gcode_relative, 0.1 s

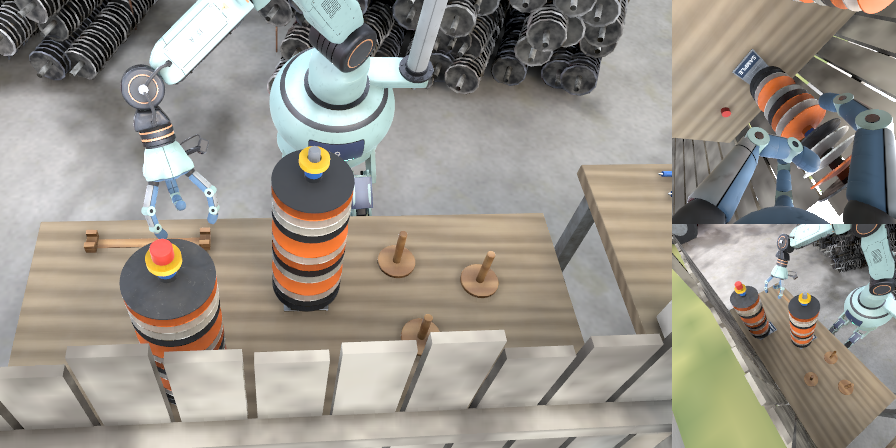R 464 -333 316, 55 22 -81, 76 27 59, 72, tips 0 28 102, 45 26 147, -45 26 147. Base. Camera 1224 -177 1335, -59 10 -80, 7 99 7

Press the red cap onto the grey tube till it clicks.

G91 G1 X9.3 Y-12.6 Z-18.6 A-0.1 B0.0 C-3.1 S72.5
